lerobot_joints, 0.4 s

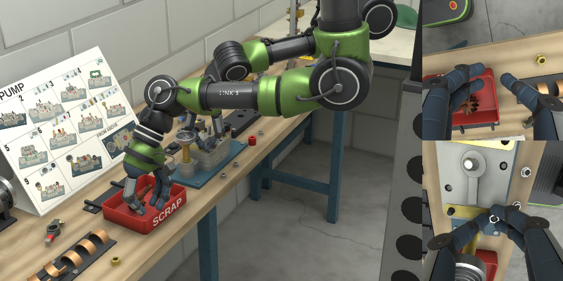R joints -44 -1 83 -26 -50 -138, 417 50 883, 0 0 -100, -98 -22 0, 3, tips 0 -13 146, 12 6 147, -12 9 148. L joints 13 -14 98 -38 -67 -109, 372 353 892, 0 0 -100, 27 96 0, 20, tips 0 19 145, 12 -18 147, -12 -18 147. Torso joints 821. Base. Camera -284 1150 1578, 47 -75 -47, -86 -51 -3
{"right_j1.pos": -43.7, "right_j2.pos": -0.5, "right_j3.pos": 83.2, "right_j4.pos": -25.7, "right_j5.pos": -49.9, "right_j6.pos": -138.1, "right_grip.pos": 2, "right_thumb_x.pos": 0.0, "right_thumb_y.pos": -12.8, "right_thumb_z.pos": 145.8, "right_index_x.pos": 11.5, "right_index_y.pos": 5.8, "right_index_z.pos": 147.3, "right_middle_x.pos": -11.5, "right_middle_y.pos": 8.8, "right_middle_z.pos": 147.7, "left_j1.pos": 13.1, "left_j2.pos": -14.3, "left_j3.pos": 98.2, "left_j4.pos": -37.8, "left_j5.pos": -67.3, "left_j6.pos": -108.8, "left_grip.pos": 16, "left_thumb_x.pos": 0.0, "left_thumb_y.pos": 18.8, "left_thumb_z.pos": 145.4, "left_index_x.pos": 11.5, "left_index_y.pos": -18.5, "left_index_z.pos": 147.1, "left_middle_x.pos": -11.5, "left_middle_y.pos": -18.0, "left_middle_z.pos": 147.0, "t1.pos": 820.7, "forward.pos": 0.0, "left.pos": 0.0, "turn_left.pos": 0.0}

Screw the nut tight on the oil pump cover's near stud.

{"right_j1.pos": -43.7, "right_j2.pos": -0.5, "right_j3.pos": 83.1, "right_j4.pos": -25.7, "right_j5.pos": -49.7, "right_j6.pos": -138.0, "right_grip.pos": 0, "right_thumb_x.pos": 0.0, "right_thumb_y.pos": 8.3, "right_thumb_z.pos": 136.0, "right_index_x.pos": 11.5, "right_index_y.pos": -8.7, "right_index_z.pos": 139.5, "right_middle_x.pos": -11.5, "right_middle_y.pos": -6.9, "right_middle_z.pos": 139.2, "left_j1.pos": 13.1, "left_j2.pos": -14.4, "left_j3.pos": 98.3, "left_j4.pos": -37.8, "left_j5.pos": -67.2, "left_j6.pos": -108.9, "left_grip.pos": 16, "left_thumb_x.pos": 0.0, "left_thumb_y.pos": 19.1, "left_thumb_z.pos": 145.5, "left_index_x.pos": 11.5, "left_index_y.pos": -18.4, "left_index_z.pos": 147.1, "left_middle_x.pos": -11.5, "left_middle_y.pos": -17.9, "left_middle_z.pos": 147.0, "t1.pos": 820.6, "forward.pos": 0.0, "left.pos": 0.0, "turn_left.pos": 0.0}
